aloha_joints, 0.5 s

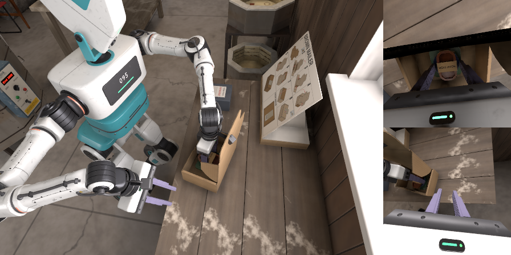R joints 110 73 -96 110 104 -72 33, 487 -281 940, 35 35 -87, 13 -94 -32, 35. L joints 100 -1 -109 63 108 -78 62, 515 -33 806, 0 0 -100, 2 -100 0, 78. Torso joints 248. Base. Camera 721 -473 1634, -33 52 -79, 89 45 -7
[1.751, -0.021, -1.903, 1.105, 1.891, -1.359, 1.080, 0.61, 1.925, 1.280, -1.676, 1.919, 1.818, -1.250, 0.570, 0.27, 0.248, 0.000, 0.000, 0.000]

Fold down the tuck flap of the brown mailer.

[1.895, 0.088, -1.831, 1.181, 1.995, -1.426, 1.073, 0.61, 1.925, 1.278, -1.676, 1.919, 1.817, -1.251, 0.572, 0.27, 0.248, 0.000, 0.000, 0.000]
